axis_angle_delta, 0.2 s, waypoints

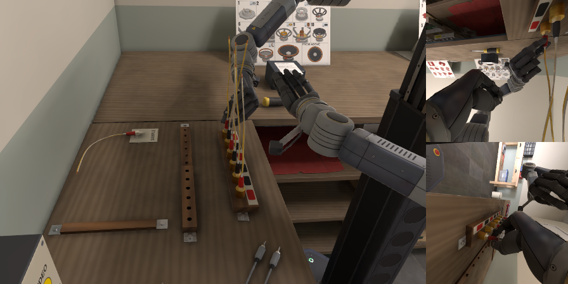R 300 -178 67, 68 41 -61, -52 86 0, 2, tips 13 35 125, 16 59 126, 6 45 63, -10 43 56, -22 42 51. L 195 -151 196, 34 -82 46, 48 57 66, 0, tips 15 -41 123, 22 -51 126, 4 -50 125, -12 -51 122, -27 -53 109. Base. Camera 466 542 493, -14 -82 -56, -99 15 3

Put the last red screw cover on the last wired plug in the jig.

right position: 0.3 -0.2 0.0; rotation: 0.00 0.00 1.00 25.5; gripper: 0.6; thumb: 0.0 -0.4 0.0; index: -0.1 0.4 0.0; middle: 0.0 -0.1 0.0; ring: 0.0 0.0 0.0; little: 0.0 0.0 0.0
left position: 0.1 -0.1 0.0; rotation: -0.36 0.93 -0.04 0.1; thumb: 0.0 -0.2 -0.1; index: -0.1 0.3 -0.1; middle: 0.0 0.1 0.0; ring: 0.0 0.0 0.0; little: 0.0 0.0 0.0
base: 0.0 0.0 0.0
